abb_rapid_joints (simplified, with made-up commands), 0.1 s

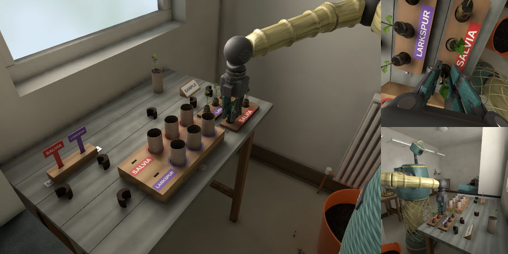R joints 103 59 70 121 92 79 -32, 626 -254 900, 0 1 -100, -100 -5 0, 22. Torso joints 614. Camera 258 434 1451, 49 -61 -62, -78 -62 0
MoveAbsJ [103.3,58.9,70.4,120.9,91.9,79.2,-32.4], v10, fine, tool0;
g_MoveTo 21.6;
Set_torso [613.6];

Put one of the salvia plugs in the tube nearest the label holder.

MoveAbsJ [105.1,58.9,71.0,121.1,93.5,80.6,-34.2], v100, fine, tool0;
g_MoveTo 20.0;
